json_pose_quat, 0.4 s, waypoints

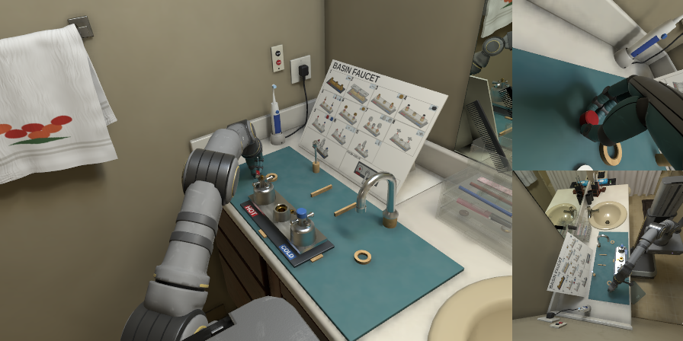R 550 -400 22, 0 0 -100, 70 -71 0, 14, tips 13 26 104, 20 54 105, 5 51 105. Base. Camera -302 -14 630, 77 -35 -54, -47 -87 -11
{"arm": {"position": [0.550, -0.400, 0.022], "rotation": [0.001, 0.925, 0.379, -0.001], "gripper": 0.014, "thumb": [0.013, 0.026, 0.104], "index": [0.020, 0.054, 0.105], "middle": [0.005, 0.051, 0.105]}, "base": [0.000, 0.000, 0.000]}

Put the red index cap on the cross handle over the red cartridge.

{"arm": {"position": [0.520, -0.390, 0.067], "gripper": 0.000, "thumb": [0.014, 0.037, 0.100], "index": [0.019, 0.047, 0.103], "middle": [0.005, 0.044, 0.102]}}
